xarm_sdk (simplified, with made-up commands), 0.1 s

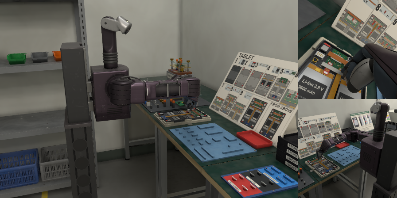R 500 183 42, 0 14 -99, 100 -3 0, 0, tips 18 37 68, 15 41 105, 5 37 63, -9 34 55, -19 33 50. Base. Camera -90 -1266 565, 23 93 -28, 97 -24 -2
arm.set_servo_cartesian([500.0, 182.5, 41.8, -179.8, -7.9, 88.2])
arm.set_gripper_position(0)
arm.move_thumb(18.2, 37.5, 68.0)
arm.move_index(14.6, 40.6, 104.8)
arm.move_middle(5.2, 36.9, 62.9)
arm.move_ring(-8.6, 34.0, 55.5)
arm.move_little(-18.7, 32.8, 49.9)
base.move(0.0, 0.0, 0.0)

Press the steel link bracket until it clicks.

arm.set_servo_cartesian([500.9, 182.2, 32.3, -179.8, -7.9, 88.2])
arm.move_thumb(17.8, 37.0, 67.7)
arm.move_index(14.7, 40.7, 104.8)
arm.move_middle(5.3, 37.0, 62.8)
arm.move_ring(-8.5, 33.9, 56.1)
arm.move_little(-18.6, 33.1, 49.7)
